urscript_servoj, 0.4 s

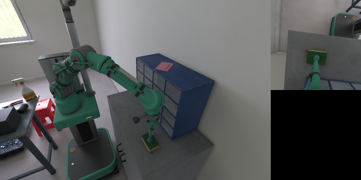R joints -40 37 13 68 -20 74 -88, 562 419 27, -1 0 -100, -96 -29 1, 40. Torso joints 568. Camera 925 185 670, -76 32 -56, 41 91 -3
servoj([-0.6920, 0.6504, 0.2191, 1.1809, -0.3554, 1.2915, -1.5365])
rq_move(0)
set_torso([0.568])

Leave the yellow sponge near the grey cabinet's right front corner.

servoj([-0.6557, 0.7598, 0.1697, 1.0560, -0.3835, 1.3647, -1.5969])
